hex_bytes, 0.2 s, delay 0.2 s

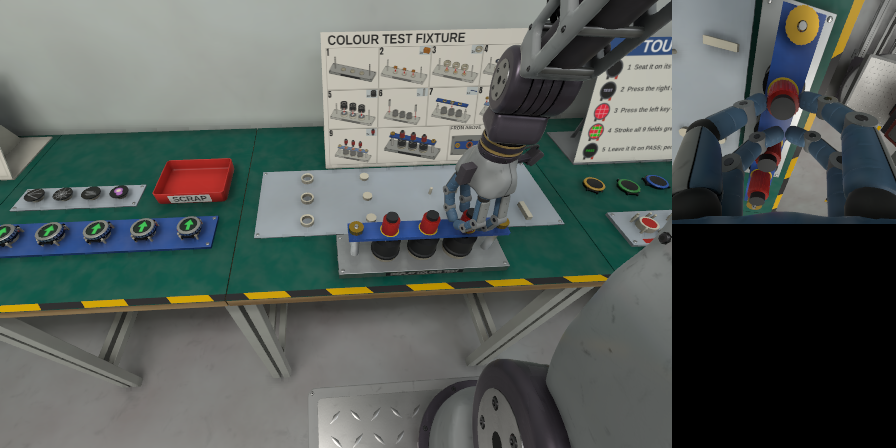R 237 425 361, 0 100 0, 32 0 -95, 27, tips 18 -22 147, 18 21 147, -18 8 143, -18 -8 143. Base. Head -4 51. Camera 546, 0 78 63, 100 0 0

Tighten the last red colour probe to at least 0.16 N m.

80F8627FE7FF804299C178007E880180080080080080E8068007EF80A800800800800800
